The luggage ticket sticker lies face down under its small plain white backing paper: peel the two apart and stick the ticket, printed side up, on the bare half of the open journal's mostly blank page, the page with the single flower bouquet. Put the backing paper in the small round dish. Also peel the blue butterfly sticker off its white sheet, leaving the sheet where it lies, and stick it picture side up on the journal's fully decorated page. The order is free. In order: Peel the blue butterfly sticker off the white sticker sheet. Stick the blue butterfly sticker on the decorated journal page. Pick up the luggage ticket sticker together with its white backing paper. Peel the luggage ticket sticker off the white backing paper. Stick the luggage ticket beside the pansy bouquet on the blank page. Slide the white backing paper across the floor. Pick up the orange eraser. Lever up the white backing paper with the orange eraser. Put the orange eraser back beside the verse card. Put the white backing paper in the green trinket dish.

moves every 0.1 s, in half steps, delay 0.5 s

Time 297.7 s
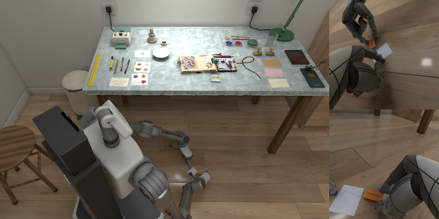C548 R562911451481590539585496552008t516533634i517565636m507549567r489547560e515829348 L536913486497600504435495576000t527414602i531381631m506456570r490459564e464803480

Rt506520494
Rt506520494
R500500500t506520494 Li500500499
R500502500t506520494
Rt506520494 Li500501500
Rt506520494
Rt506520494
Rt506520494
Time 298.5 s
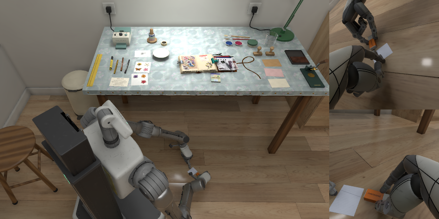C548 R562911451481590539585496552008t516533634i517565636m507549567r489547560e515829348 L536913486497600504435495576000t527414602i531381631m506456570r490459564e464803480

Rt506520494 L499496502502496501500
Rt506520494 L493496500502488501500i499502501
Rt506520494 L487496494500484500500
Rt506520494 L483496489500482500500
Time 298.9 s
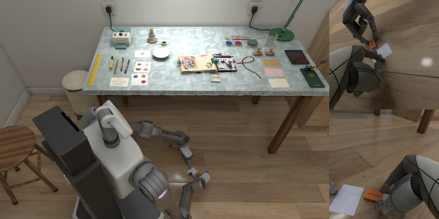C548 R562911451481590539585496552008t516533634i517565636m507549567r489547560e515829348 L536913486497600504435495576000t527414602i531381631m506456570r490459564e464803480

Rt506520494 L487496491501482498500
Rt506520494 L490498493501484498500e466510518
Rt506520494 L493502496498490499500i501499500e486504507
R499500502t506520494 L497504498
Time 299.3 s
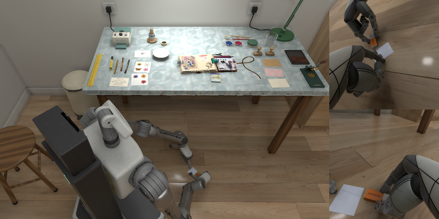C548 R562911451481590539585496552008t516533634i517565636m507549567r489547560e515829348 L535913486496600504431494572000t527414602i531381631m506456570r490459564e459806483

R499502502t507520494 L498506499i501499499
R498500503t507520494 L498506499i501499499
R497500505t507520494 L498506499
R496498507t507520494
